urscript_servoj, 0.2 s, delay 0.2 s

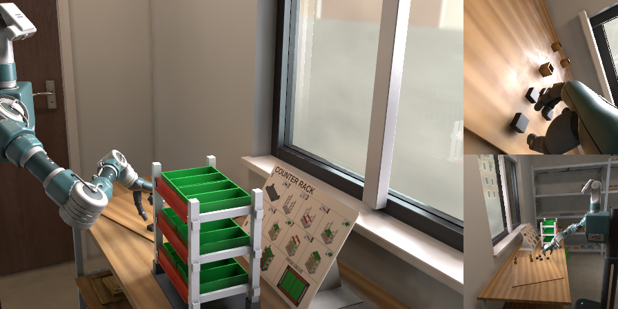R joints 51 36 -80 120 15 -81 41, 475 -29 64, 21 -31 -93, 83 56 0, 37, tips 15 21 124, 24 73 126, 6 73 125, -10 40 66, -21 39 60. Torso joints 686. Base. Camera 394 -1628 776, 21 93 -30, 98 -21 2
servoj([0.8820, 0.6309, -1.3994, 2.0963, 0.2653, -1.4102, 0.7158])
rq_move(156)
set_thumb([0.015, 0.021, 0.124])
set_index([0.024, 0.073, 0.126])
set_middle([0.006, 0.073, 0.125])
set_ring([-0.010, 0.040, 0.066])
set_little([-0.021, 0.039, 0.060])
set_torso([0.686])
set_base([0.000, 0.000, 0.0000])

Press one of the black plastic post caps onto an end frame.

servoj([0.8736, 0.6322, -1.4030, 2.0839, 0.2553, -1.3948, 0.7158])
rq_move(155)
set_middle([0.006, 0.074, 0.126])
set_ring([-0.010, 0.040, 0.065])
set_little([-0.021, 0.039, 0.059])
set_base([0.000, 0.000, 0.0001])
